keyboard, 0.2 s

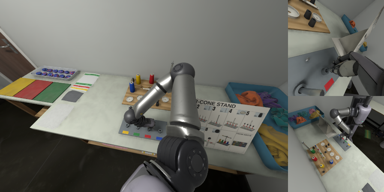R 30 591 260, -1 100 0, 98 0 17, 0, tips 12 37 104, 20 45 105, 5 44 104, -9 35 51. Base. Head -45 49. Camera 656, 0 75 66, 100 0 0

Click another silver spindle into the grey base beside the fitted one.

> f2
